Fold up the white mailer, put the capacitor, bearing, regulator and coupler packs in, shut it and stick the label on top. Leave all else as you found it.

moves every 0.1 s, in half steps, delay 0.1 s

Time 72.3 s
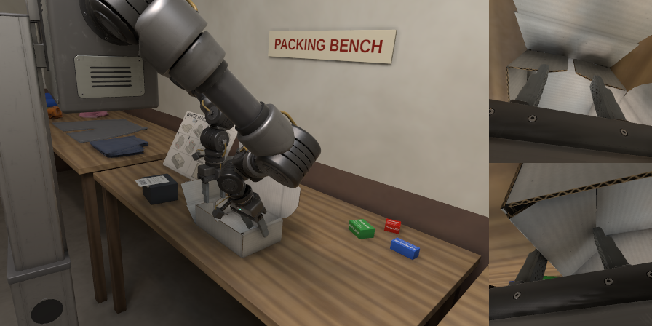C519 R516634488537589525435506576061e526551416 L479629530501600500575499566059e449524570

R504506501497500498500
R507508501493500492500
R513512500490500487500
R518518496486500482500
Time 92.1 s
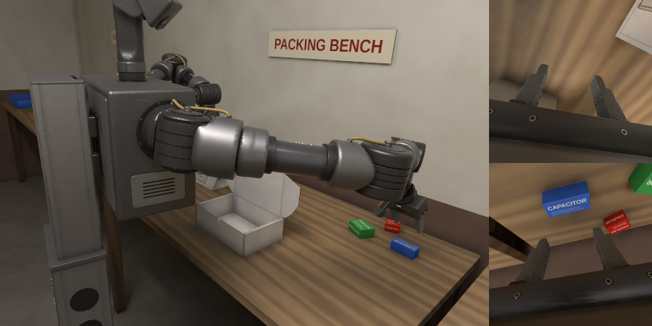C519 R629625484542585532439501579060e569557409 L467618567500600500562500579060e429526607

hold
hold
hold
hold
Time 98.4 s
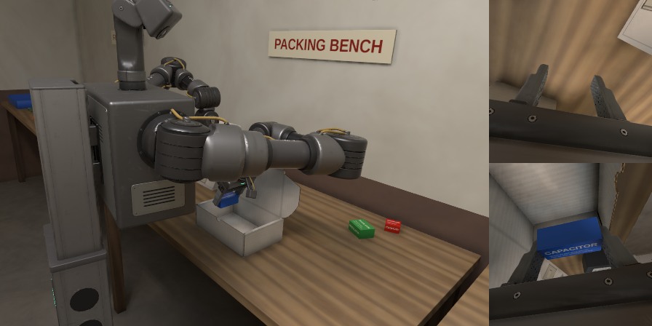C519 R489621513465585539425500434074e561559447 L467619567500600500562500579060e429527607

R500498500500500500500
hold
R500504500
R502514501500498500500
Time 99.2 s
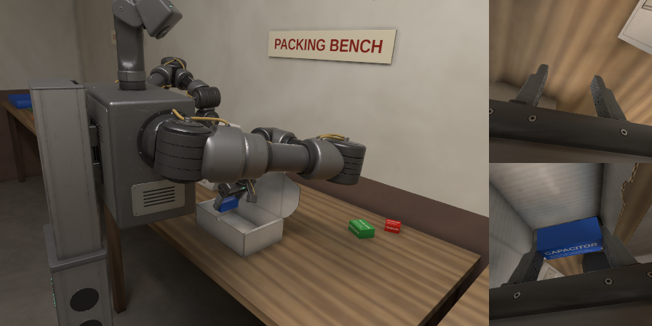C519 R489629513464585539426500433074e560567446 L467619567500600500562500579060e429527607

R501572498
R500552497
R500530500
R500518500
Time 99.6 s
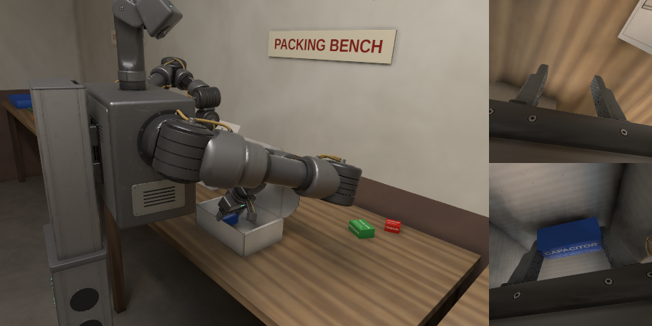C519 R490641513464585539426500433074e559576444 L467619566500600500562500579060e429527607

R500508500
hold
hold
hold
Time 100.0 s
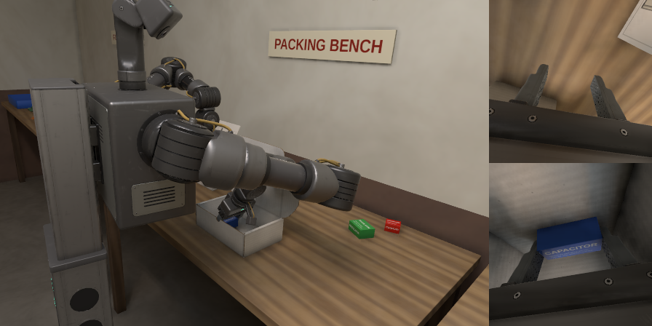C519 R489643513464585539426500433074e558578443 L467619566500600500562500579060e429527607

R500500500500500500515
hold
hold
hold
hold
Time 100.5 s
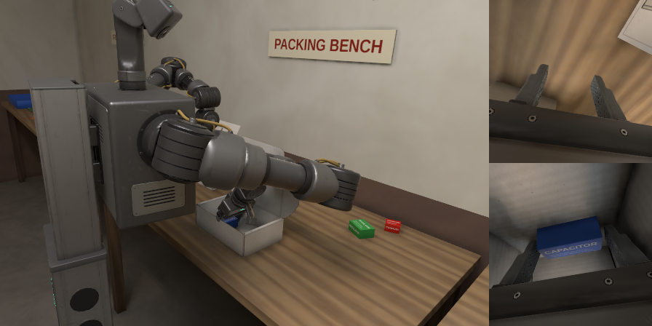C519 R489643513464585539426500433089e558578443 L467619566500600500562500579060e429527607

hold
R500492500
R500482500e502480507
R500460500e508462509
R500434500e510444513
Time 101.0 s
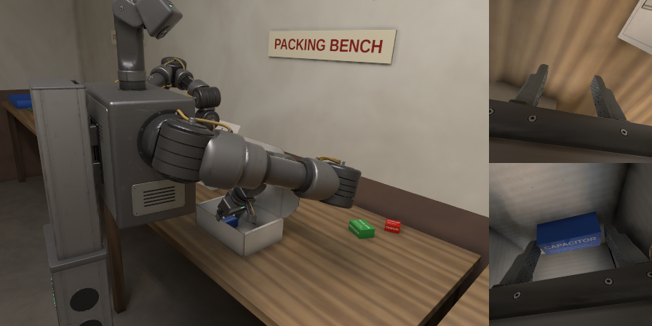C519 R490639513464585539426500433089e559574444 L467619566500600500562500579060e429527607

R502414497500498500500e510430513
R506408492500498497500e515418507
R529424469498492493500
R563456435495484484500
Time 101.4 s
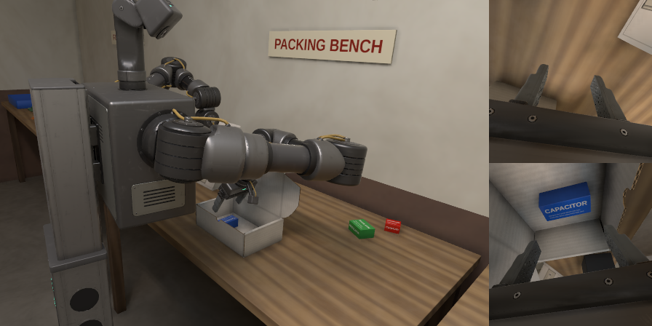C519 R492622511466586538428501431089e562558445 L467619567500600500562500579060e429527607

R591484409494476478500
R605496394491472475500
R609500392491472475500
R610502391491472473500e519458391
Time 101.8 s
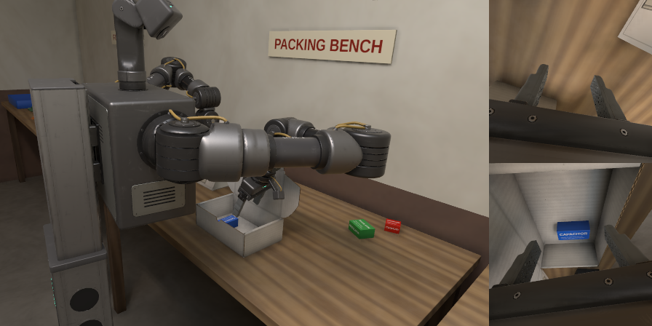C519 R512620491474592528442509419089e568549425 L467619566500600500562500579060e429527607

R609502392491472473500
R609500392491470473500
R612500405491470473500e497456406
R614500429491472473500e493450434
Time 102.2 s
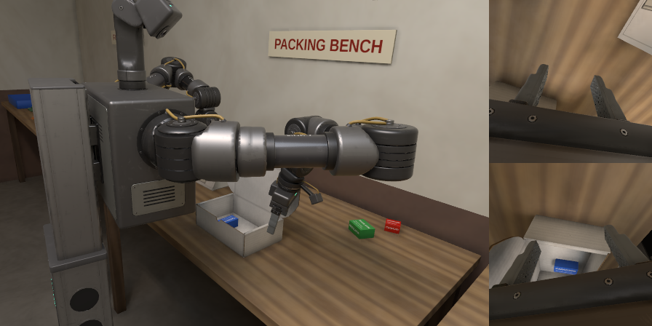C519 R534620470487597519462513409089e570542403 L467619566500600500562500579060e429527607

R621498465491472473500e492444471
R624494503491472473500e495458509
R629494539491472473500e499472547
R627496568491472473500e501486577
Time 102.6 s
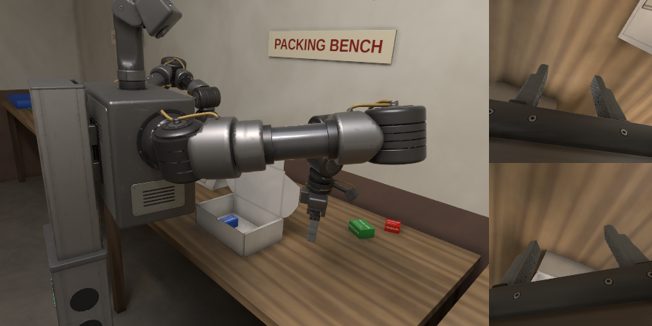C519 R559619468502599513483513402089e569533403 L467619566500600500562500579060e429527607

R622502587492472471500e498492600
R614508598492474471500e494498609
R606516608492472471500e486502623
R600520613492472471500e479512625
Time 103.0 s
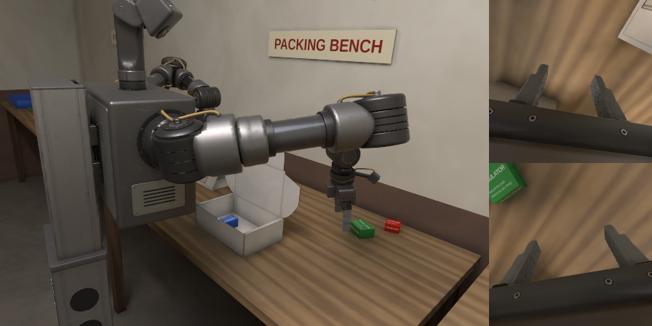C519 R580620484516598509501509400089e568532418 L467619566500600500562500579060e429527607

R594520614494474472500e474530622
R586520607495476474500
R567518587496480479500
R548512562497486485500
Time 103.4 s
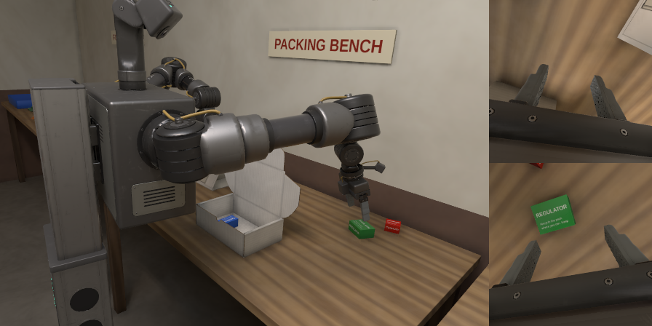C519 R599623506531595509520502402089e563536442 L467619567500600500562500579060e429527607

R526506535499492489500
hold
R502502504
R499502502
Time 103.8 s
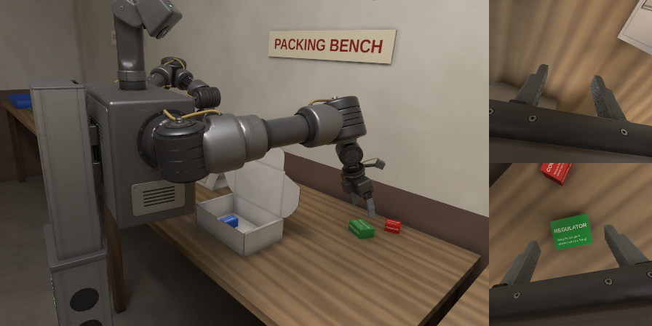C519 R603624512537593509526500403089e559539452 L467619566500600500562500579060e429527607

hold
hold
hold
R500506500500500500511
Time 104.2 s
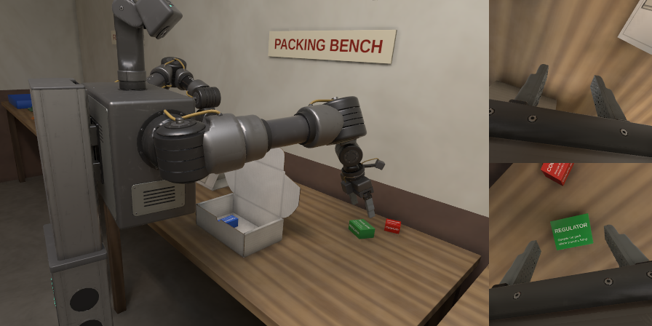C519 R603625513537593509525500403089e559540452 L467619567500600500562500579060e429527607

R501516498
R504530501
R506542502
R506554502
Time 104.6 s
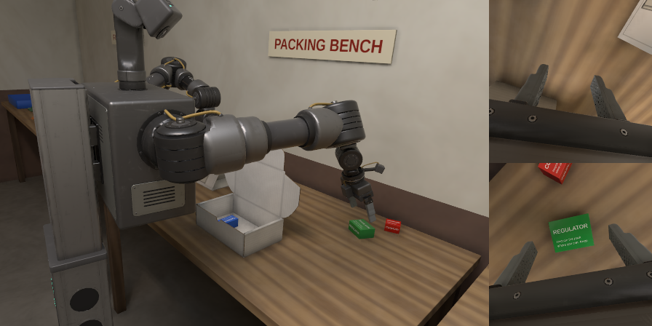C519 R604629513537593509525500403100e559542452 L467619566500600500562500579060e429527607

R507560501
R509556502
R509550502
R504536501
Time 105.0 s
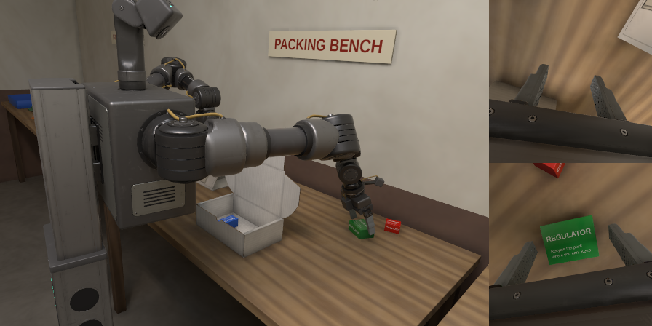C519 R606640513537593509525500403100e558550455 L467619566500600500562500579060e429527607

R502522501
R502508501
hold
hold
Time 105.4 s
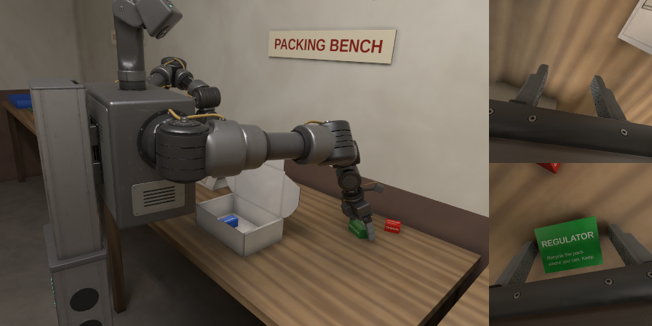C519 R606645513537593509526500403100e557554456 L467619566500600500562500579060e429527607

R501500498500500500465
hold
hold
hold
hold
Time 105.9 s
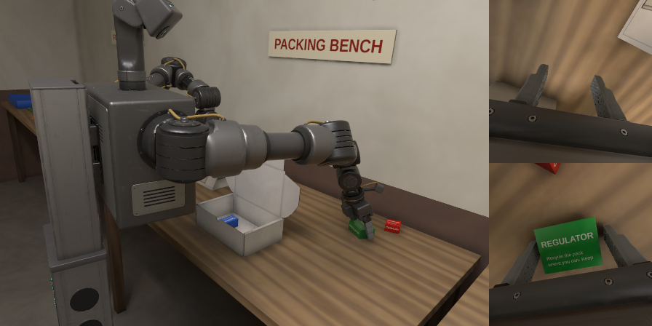C519 R606645513537593509526500403079e557555456 L467619566500600500562500579060e429527607

hold
R500498500
R497488500
R496474499
R491450495
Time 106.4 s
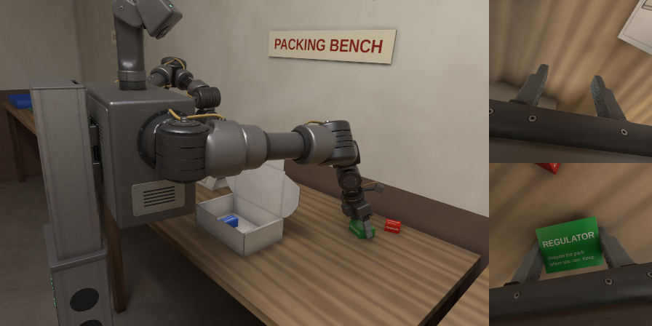C519 R606643513537593509526500403069e557553456 L467619567500600500562500579060e429527607

R484432488500502500500
R465430467500510503500
R443442443500520503500e524440443
R421460419499526502500
